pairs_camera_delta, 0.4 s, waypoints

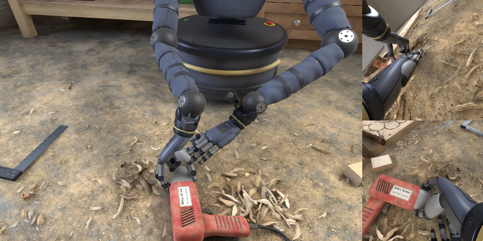R 0 172 657, 36 92 18, -93 34 14, 60, tips 15 10 124, 24 84 125, 6 87 125, -11 43 56, -22 42 51. L 96 113 783, -16 83 54, 89 -13 45, 30, tips 55 -104 75, 27 -141 100, 5 -157 98, -17 -145 97, -40 -123 85. Camera 586, -1 -78 -62

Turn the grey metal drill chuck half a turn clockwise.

R: position x=+1 y=+1 z=+1 rotation rx=+0.1 ry=+0.2 rz=+0.0 grip=-14 thumb thumb_x=+4 thumb_y=+43 thumb_z=-12 index index_x=-1 index_y=-21 index_z=-3 middle middle_x=-1 middle_y=-23 middle_z=-5 ring ring_x=+0 ring_y=+0 ring_z=+0 little little_x=+0 little_y=+0 little_z=+0 | L: position x=+6 y=+5 z=+6 rotation rx=+0.4 ry=+0.9 rz=+0.1 grip=-2 thumb thumb_x=+0 thumb_y=+0 thumb_z=+0 index index_x=+0 index_y=-2 index_z=-3 middle middle_x=-1 middle_y=+4 middle_z=+5 ring ring_x=+0 ring_y=+0 ring_z=+0 little little_x=+0 little_y=+0 little_z=+1
